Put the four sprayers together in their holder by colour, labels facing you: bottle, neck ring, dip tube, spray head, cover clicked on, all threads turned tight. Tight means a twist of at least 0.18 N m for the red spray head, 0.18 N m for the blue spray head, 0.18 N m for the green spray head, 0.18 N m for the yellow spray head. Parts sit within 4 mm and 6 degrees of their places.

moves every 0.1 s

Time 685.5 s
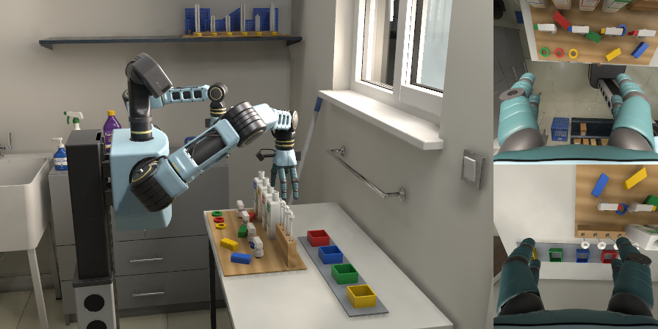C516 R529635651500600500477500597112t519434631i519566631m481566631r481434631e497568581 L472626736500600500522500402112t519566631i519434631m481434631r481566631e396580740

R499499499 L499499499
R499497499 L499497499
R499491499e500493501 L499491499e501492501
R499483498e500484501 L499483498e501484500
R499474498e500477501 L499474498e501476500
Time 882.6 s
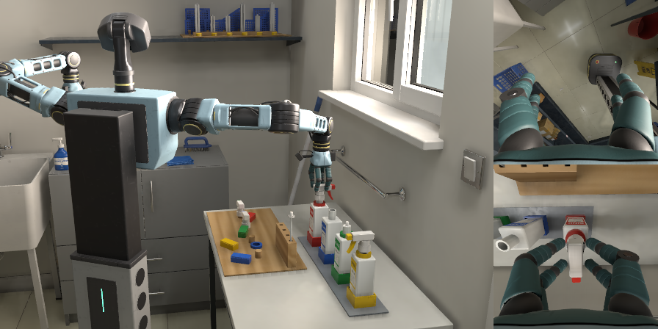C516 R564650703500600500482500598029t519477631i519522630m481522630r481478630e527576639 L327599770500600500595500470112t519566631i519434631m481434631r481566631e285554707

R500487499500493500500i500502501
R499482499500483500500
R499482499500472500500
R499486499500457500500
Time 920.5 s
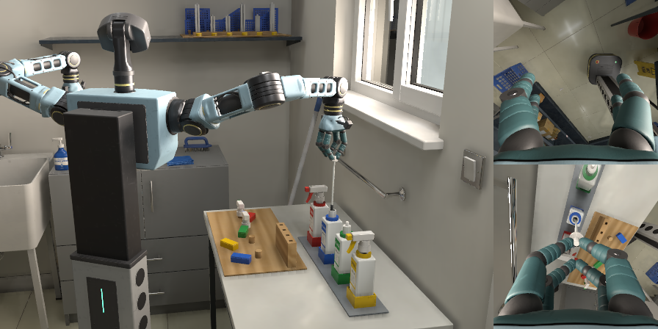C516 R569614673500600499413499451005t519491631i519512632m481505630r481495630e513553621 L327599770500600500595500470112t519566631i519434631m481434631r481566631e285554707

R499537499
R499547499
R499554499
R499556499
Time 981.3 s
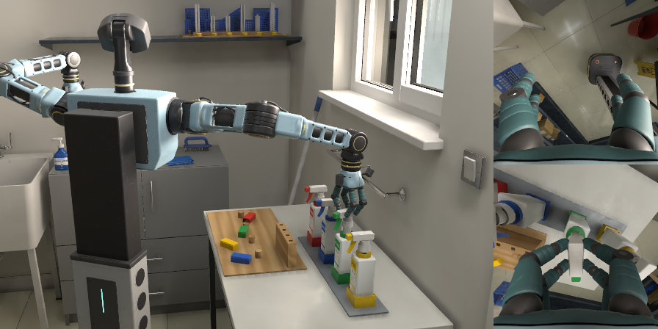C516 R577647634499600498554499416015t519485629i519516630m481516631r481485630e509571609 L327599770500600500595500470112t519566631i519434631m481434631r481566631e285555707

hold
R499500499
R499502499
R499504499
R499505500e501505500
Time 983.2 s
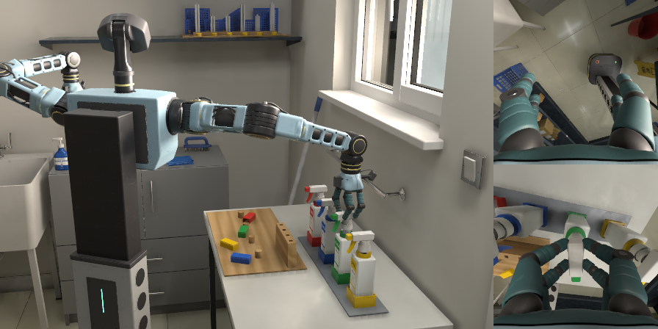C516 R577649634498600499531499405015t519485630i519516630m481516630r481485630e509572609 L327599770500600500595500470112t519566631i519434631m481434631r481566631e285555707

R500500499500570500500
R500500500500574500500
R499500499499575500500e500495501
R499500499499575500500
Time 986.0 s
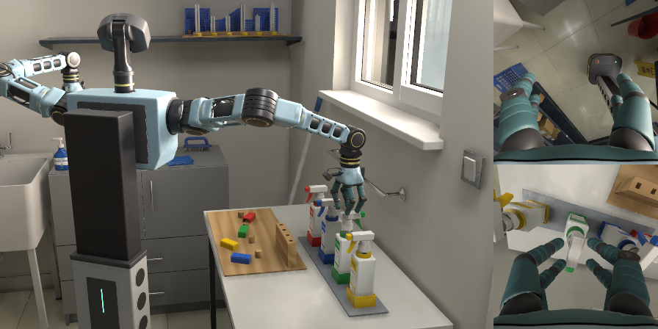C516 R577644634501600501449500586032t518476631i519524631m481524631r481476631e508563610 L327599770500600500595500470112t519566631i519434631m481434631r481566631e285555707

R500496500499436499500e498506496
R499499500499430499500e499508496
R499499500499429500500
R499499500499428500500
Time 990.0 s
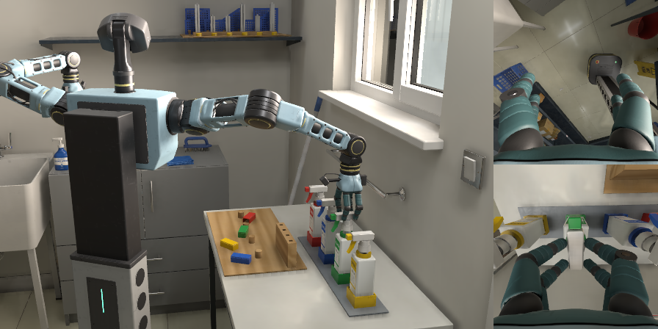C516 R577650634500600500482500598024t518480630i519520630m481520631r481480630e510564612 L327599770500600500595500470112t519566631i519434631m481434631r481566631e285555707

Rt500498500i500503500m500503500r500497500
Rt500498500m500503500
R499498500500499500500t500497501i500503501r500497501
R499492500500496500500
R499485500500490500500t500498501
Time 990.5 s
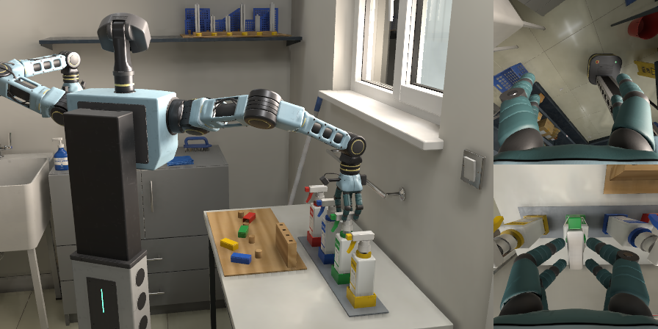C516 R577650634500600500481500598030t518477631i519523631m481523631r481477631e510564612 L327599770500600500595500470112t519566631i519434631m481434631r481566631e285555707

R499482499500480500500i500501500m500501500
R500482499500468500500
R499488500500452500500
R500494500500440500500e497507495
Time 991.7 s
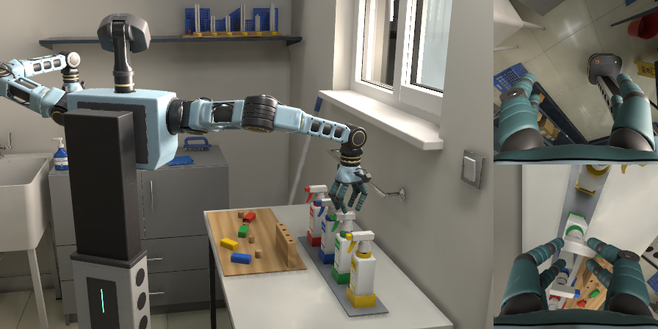C516 R577644634500600500417499444032t518476631i519524631m481524631r481476631e508567609 L327599770500600500595500470112t519566631i519434631m481434631r481566631e285555707

R500500500501429500500
R499501499501430500500e499506498
R499504499500438499500
R499509499500449499500t500505500i500495500m500496500r500505500
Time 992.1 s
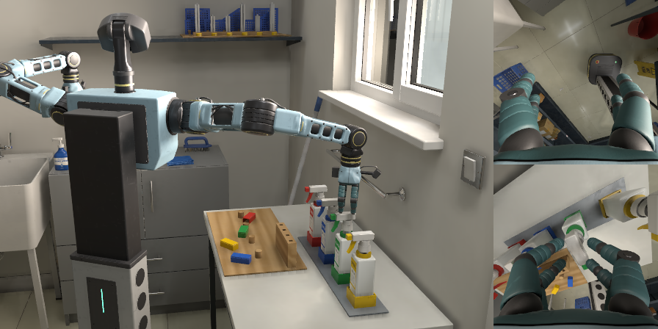C516 R577644634500600500484500401032t518476631i519524631m481524631r481476631e508570608 L327599770500600500595500470112t519566631i519434631m481434631r481566631e285555707

R499514500500465500500
R499517500500477500500t500505500i500495500r500505500
R500513500t500504500i500495500m500496501r500505500
R500507500500497500500t500503500m500496501
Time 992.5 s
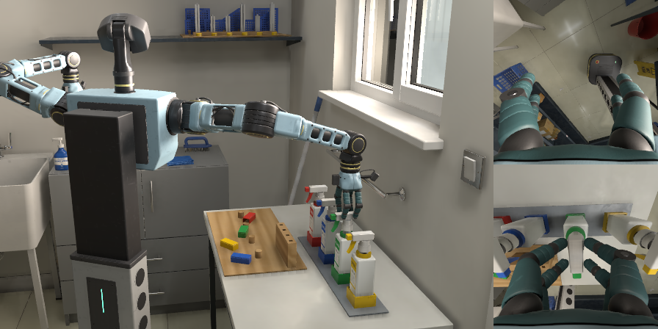C516 R577649634500600500518500402021t518482631i519519631m481520631r481481631e509571609 L327599770500600500595500470112t519566631i519434631m481434631r481566631e285555707

R499502500500511500500t500501500i500499500m500499500r500501500e501503500
R499502500500525500500t500507497i500489496m500490496r500511496
R499502499500542500500t500514494i500480491m500481491r500520491
R500502499500555500500t500515494i500478490m500478490r500522490
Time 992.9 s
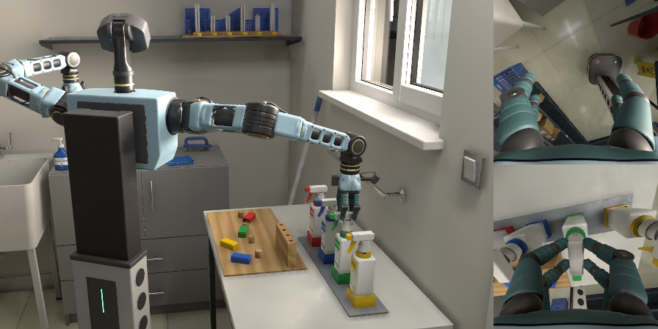C516 R577650634500600500495500400017t518484630i519517630m481518630r481484631e509571609 L327599770500600500595500470112t519566631i519434631m481434631r481566631e285555707

R500501499500563500500e500497501
R500501500500565500500t500515494i500477490m500478490r500522490
R499500500500566500500i500477489r500522489
R499500499500566500500e502495502
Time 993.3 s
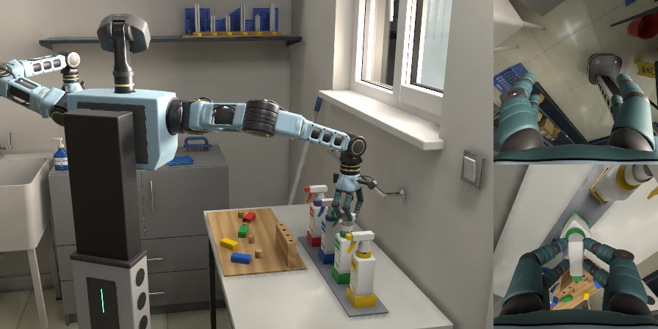C516 R577650634500600500429500430016t518484630i519516630m481517630r481485630e509570609 L327599770500600500595500470112t519566631i519434631m481434631r481566631e285555707

R499501499500566500500
R500501499500566500500
R499501499500566500500e503496503
R499500500500566501500
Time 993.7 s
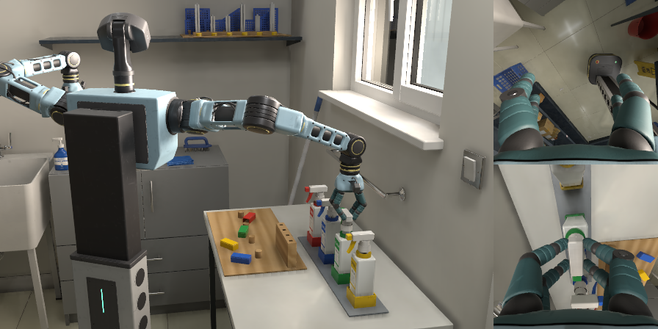C516 R577650634500600500400500500016t518484630i519516630m481517630r481485630e510568610 L327599770500600500595500470112t519566631i519434631m481434631r481566631e285555707

R499500500500566501500
R500501499500566500500e502496503
R500501499499565500500
R499500500500564500500
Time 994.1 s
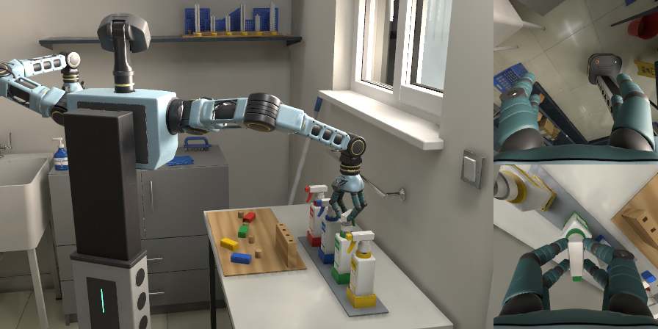C516 R577650634500600500428500569016t518484630i519516630m481517630r481485630e510566611 L327599770500600500595500470112t519566631i519434631m481434631r481566631e285555707

R499500500500556500500
R500500500500546500500t500511496i500482493m500482493r500517493e501497502
R500500499500529501500t500504499i500494498m500494498r500506498
R500500499500515501500t500499500i500501500m500501500r500499500
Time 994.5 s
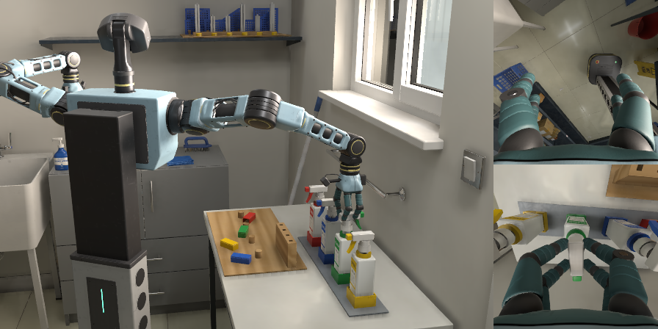C516 R577650634500600500477500597017t518484630i519517630m481518630r481485630e510564612 L327599770500600500595500470112t519566631i519434631m481434631r481566631e285555707

Rt500497500i500503500m500503500r500497500
Rt500495500i500505500m500505500r500495500
hold
R499500500m500502500r500496500
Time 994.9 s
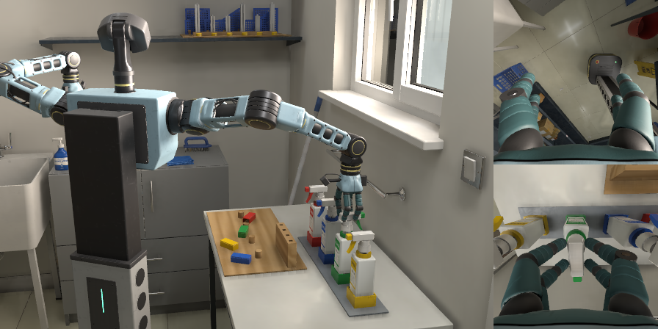C516 R577650634500600500482500598026t518479630i519521631m481522631r481480630e511565612 L327599770500600500595500470112t519566631i519434631m481434631r481566631e285555707

Rt500498500i500502500m500501500r500497500
Ri500502500m500501500r500497500
R499496500500498499500t500498500
R499489500500495499500
R499483500500486500500
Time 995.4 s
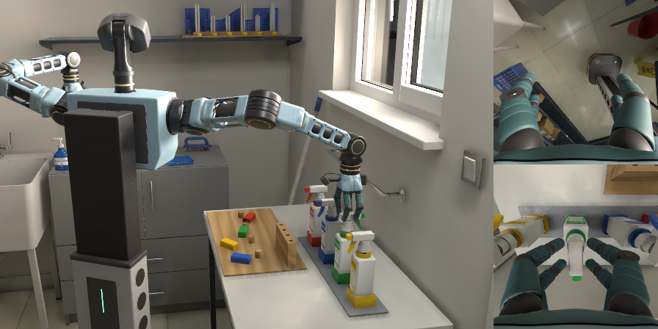C516 R577649634500600500479500598031t518476631i519523631m481523631r481477631e510564612 L327599770500600500595500470112t519566631i519434631m481434631r481566631e285555707

R499481499500475500500
R499485499500460500500
R500491500500445500500e497506495
R500496500500435500500
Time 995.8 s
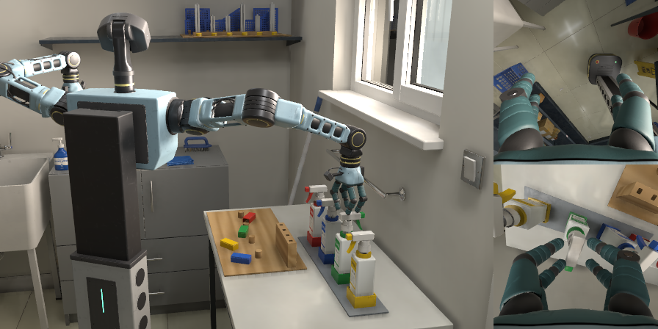C516 R577644634500600500443500582031t518476631i519524631m481524631r481477631e509563611 L327599770500600500595500470112t519566631i519434631m481434631r481566631e285555707

R500499500500430500500
R499500499500428500500
R499500499500427500500e499507497
R499499500500427500500
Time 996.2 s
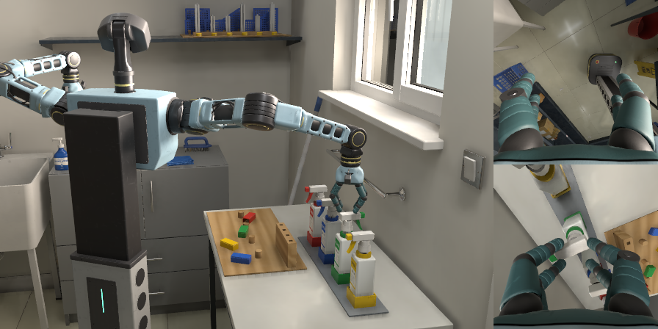C516 R577644634500600500401500513031t518476631i519524631m481524631r481477631e508566609 L327599770500600500595500470112t519566631i519434631m481434631r481566631e285555707

R499499500500428500500
R499499500500428500500e499507497
R499500500501428500500
R500500500501427500500
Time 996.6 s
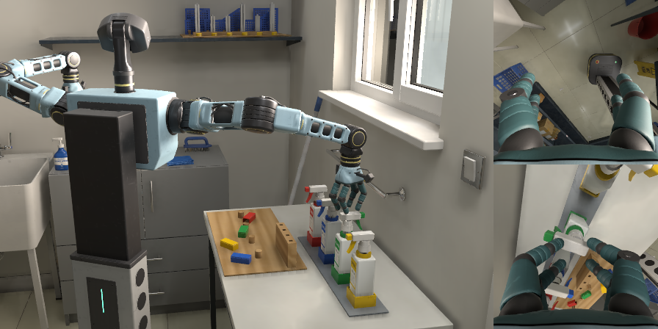C516 R577644634500600500425500434031t518476631i519524631m481524631r481477631e508568608 L327599770500600500595500470112t519566631i519434631m481434631r481566631e285555707

R499500499500428500500e498507497
R499502499500433500500
R499507499500443500500
R500512500500457500500t500504500i500496500m500496500r500504500
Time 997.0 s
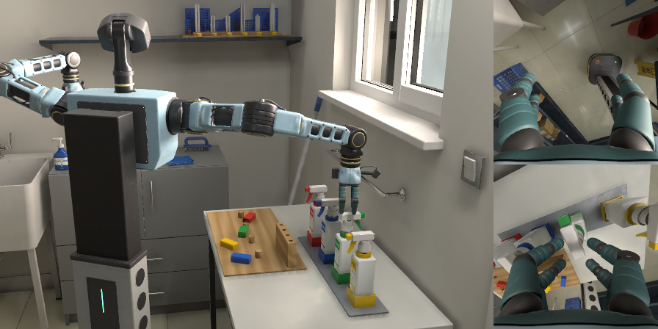C516 R577645634499600500494500400031t518476631i519524631m481524631r481477631e508570608 L327599770500600500595500470112t519566631i519434631m481434631r481566631e285555707

R500516500500471499500
R500515500500483500500
Rt500504501i500496501m500496501r500504501
R499504500500504500500i500496501m500496501
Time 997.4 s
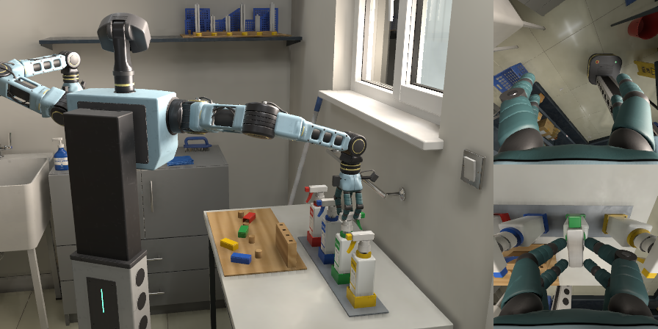C516 R577650634500600500521500402023t518480631i519520631m481520631r481481631e509572609 L327599770500600500595500470112t519566631i519434631m481434631r481566631e285555707

R499502499500518500500t500499500i500499500m500499500r500500501
R499502499500534500500t500507497i500489496m500489496r500511496e499499500
R499501500500550500500t500514494i500479491m500479491r500521491
R499501500500560499500t500519492i500474487m500473487r500527487e500498500
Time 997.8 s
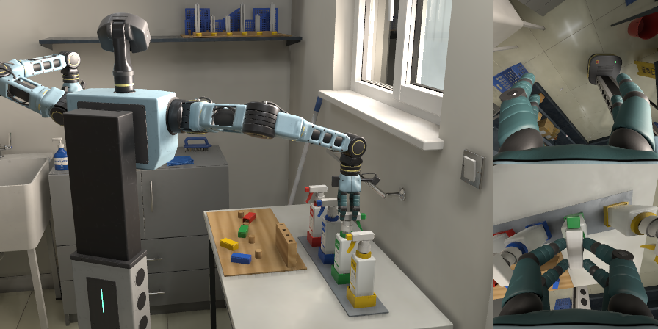C516 R577650634499600500489500401017t518482630i519516630m481517631r481484631e509571609 L327599770500600500595500470112t519566631i519434631m481434631r481566631e285555707

R499500500500565499500t500519492i500473486m500471486r500528486
R499500499500566500500m500472485
R499500499500566500500m500472486r500526486e502497502
R500500500500566500500m500473486
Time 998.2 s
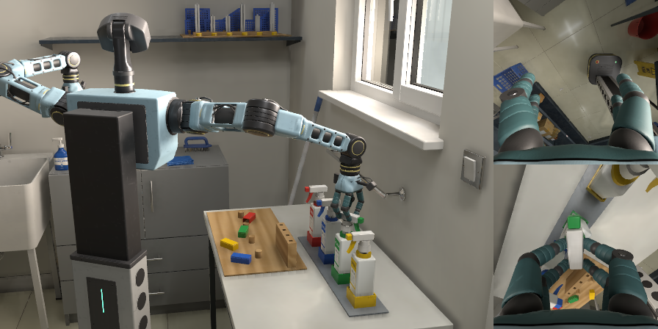C516 R577651634500600500423500436016t518483630i519515630m481516630r481484630e509570610 L327599770500600500595500470112t519566631i519434631m481434631r481566631e285555707

R500500500500566500500t500517493r500526487
R500500500500567500500e501496502
R499500499500567500500
R499500499499567500500
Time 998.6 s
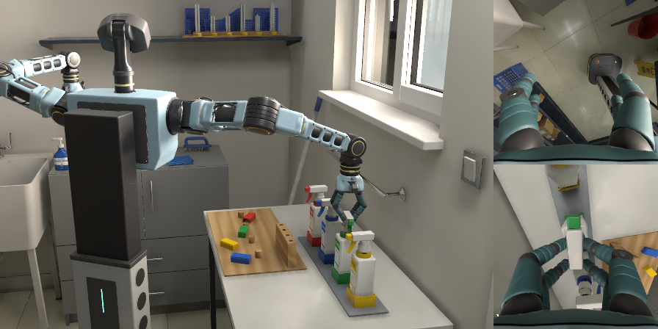C516 R577651634500600500400500508016t518483630i519515630m481516630r481485630e510568610 L327599770500600500595500470112t519566631i519434631m481434631r481566631e285555707

R499500499499566500500i500475487m500474487r500525487e501494503
R499500500500566500500
R499500500500566500500
R499500499500561500500e502495503
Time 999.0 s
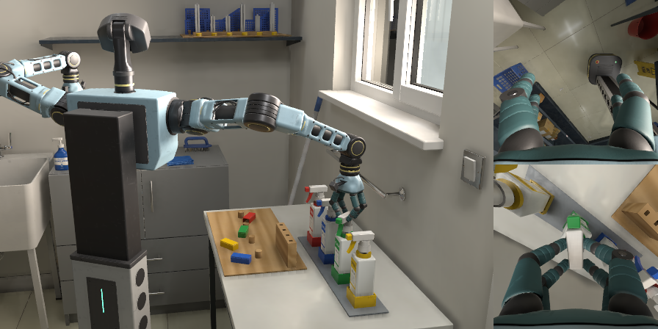C516 R577651634500600500435500576016t518483630i519515630m481517630r481485630e510566611 L327599770500600500595500470112t519566631i519434631m481434631r481566631e285555707

R500500499500552500500
R500500499500538500500t500509497i500486495m500486495r500513495
R499500500500522501500t500499500i500499500m500499500r500499500
R499500500500510501500t500498500i500502500m500502500r500498500
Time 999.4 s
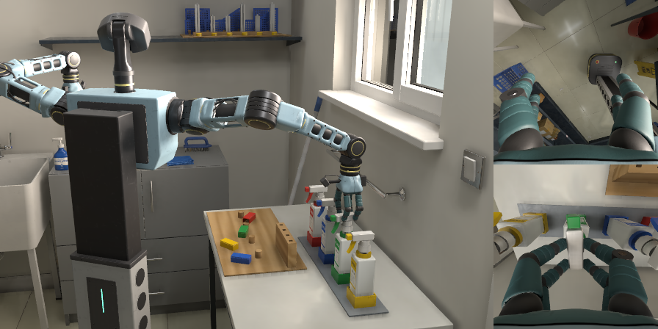C516 R577651634500600500479500598017t518482630i519516631m481517631r481484631e511565612 L327599770500600500595500470112t519566631i519434631m481434631r481566631e285555707

Rt500496500i500504500m500504500r500496500
Rt500497500i500504500m500504500r500497500
Rr500497500
Ri500504500m500503500r500497500
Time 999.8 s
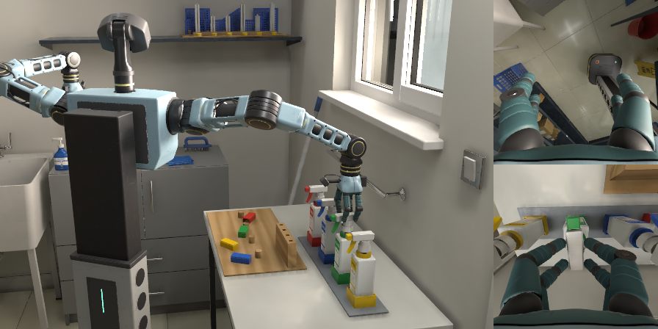C516 R577651634500600500482500598026t518478630i519520631m481521631r481480631e511565612 L327599770500600500595500470112t519566631i519434631m481434631r481566631e285555707

Rt500499500r500497500
R499498500500499499500t500498500i500503500m500502500r500497500
R499492500500496499500
R499485500500491500500
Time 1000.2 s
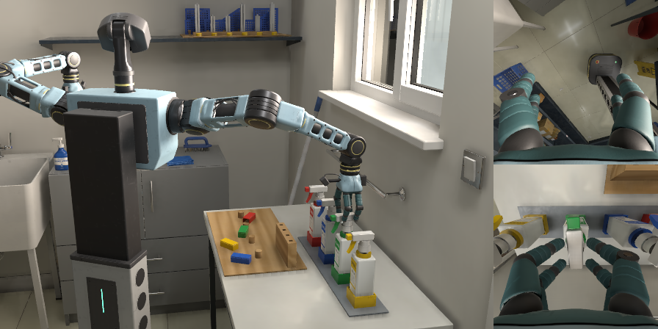C516 R577650634500600500480500598030t518477630i519523631m481523631r481477631e510564612 L327599770500600500595500470112t519566631i519434631m481434631r481566631e285555707

R499481499500480500500i500501500
R499482499500468500500e495499495
R499488499500452500500e497504495
R500494500500439500500e498509495
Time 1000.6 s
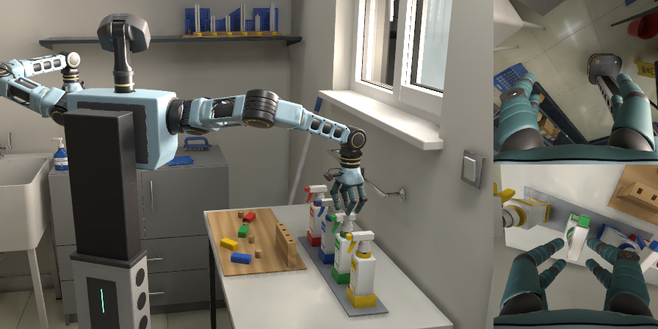C516 R577644634500600500443500582031t518476630i519524631m481524631r481476631e509564611 L327599770500600500595500470112t519566631i519434631m481434631r481566631e285555707

R500498500500431500500
R500500500500428500500
R499500500500428500500
R499500500500428500500e499507497
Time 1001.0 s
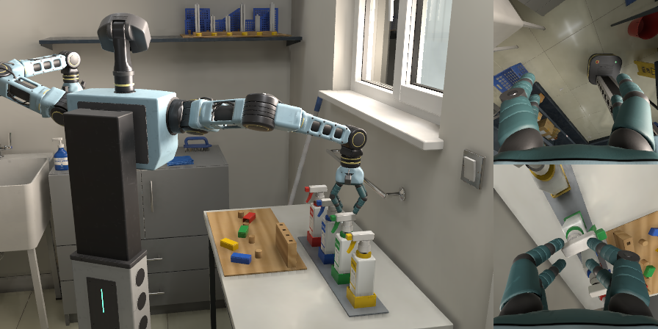C516 R577644634500600500401500513031t518476630i519524631m481524631r481476631e509566610 L327599770500600500595500470112t519566631i519434631m481434631r481566631e285555707

R499499500500428500500
R499499499500427500500
R499500499500427500500e500507498
R499500499501427500500
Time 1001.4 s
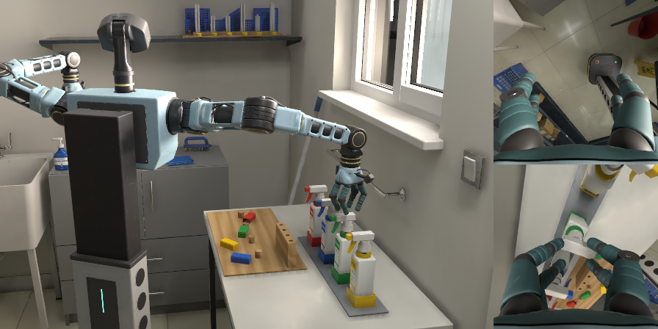C516 R577644634500600500425499433031t518476630i519524631m481524631r481476631e508568609 L327599770500600500595500470112t519566631i519434631m481434631r481566631e285555707

R499500500501428500500
R499500500501429500500e499505498
R500504500500437499500
R500509500500449499500t500503500i500496500m500495500r500504500
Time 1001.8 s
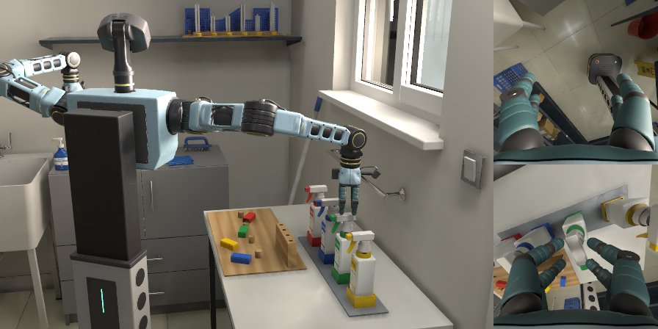C516 R577645634500600500495500400031t518476630i519524631m481524631r481476631e508570608 L327599770500600500595500470112t519566631i519434631m481434631r481566631e285555707

R500514499500464500500
R499517499500478500500t500503500i500496500r500504500
R499513500500488500500t500503500i500496500m500495500r500504500e502507501
R499507500500497500500t500503500i500496500r500504500
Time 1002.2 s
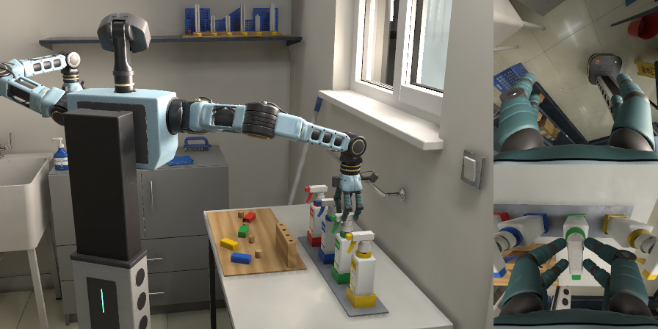C516 R577650634500600500522500402023t518480630i519519631m481518631r481481631e509572609 L327599770500600500595500470112t519566631i519434631m481434631r481566631e285555707

R499502500500511500500t500503500
R499501499500526500500t500501501i500500501m500499500r500499500
R499501500500543500500t500509497i500484494m500483493r500516494
R499501500500555500500t500519491i500470484m500468483r500530484e501498501
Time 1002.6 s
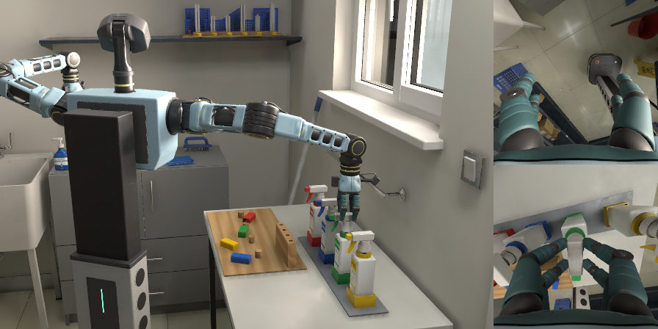C516 R577651634500600500490500401017t518482630i519516631m481516631r481483630e509572609 L327599770500600500595500470112t519566631i519434631m481434631r481566631e285555707

R500501500500563500500t500523488i500465479m500463478r500536479
R500501500500566500500t500520490i500469482m500467481r500532482
R500500499500567500500t500519491i500471483m500469482r500530483e502497502
R499500500499567500500t500518492i500471484m500469483r500530484
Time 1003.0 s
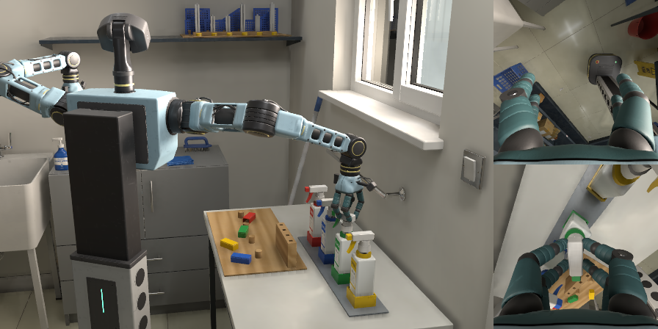C516 R577651634499600500424500435016t518483630i519515630m481516630r481484630e509570610 L327599770500600500595500470112t519566631i519434631m481434631r481566631e285555707

R500500500499566500500i500472484r500529484
R500500499499566500500e501496502
R500500499500567499500
R499500499500567500500
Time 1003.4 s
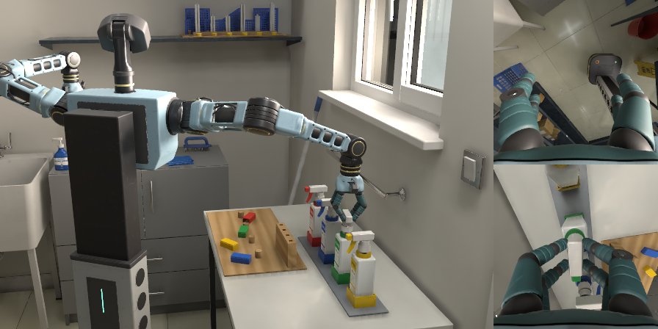C516 R577651634500600500400500508016t518483630i519515630m481516630r481484630e510569610 L327599770500600500595500470112t519566631i519434631m481434631r481566631e285555707

R499500499500567500500
R499500499499566500500e502495503
R499500499499566500500
R499500500499565500500
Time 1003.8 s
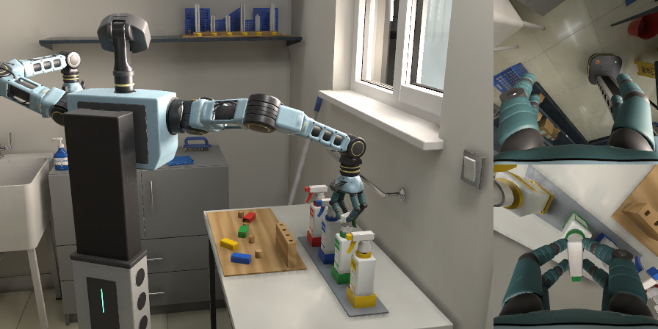C516 R577651634500600500434500575016t518483630i519515630m481516630r481484630e510567611 L327599770500600500595500470112t519566631i519434631m481434631r481566631e285555707

R499500499500558500500
R499500499500546501500t500513495i500479490m500477489r500522490
R499500499500529501500t500505498i500492497m500492497r500508497
R499500500500515501500t500499500i500501500m500501500r500499500e501501501
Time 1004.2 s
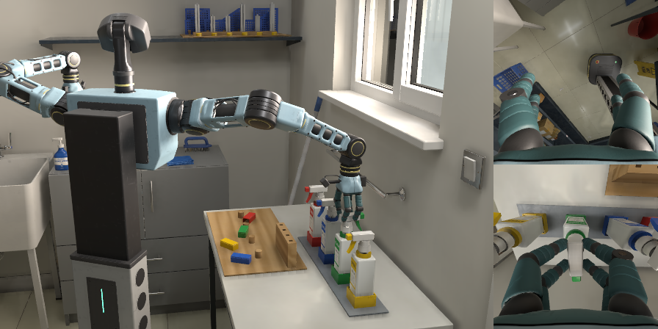C516 R577651634500600500479500598017t518482630i519516630m481517631r481483630e511565612 L327599770500600500595500470112t519566631i519434631m481434631r481566631e285555707

Rt500497500i500503500m500503500r500497500
Rt500496500i500504500m500504500r500496500
hold
Rt500499500
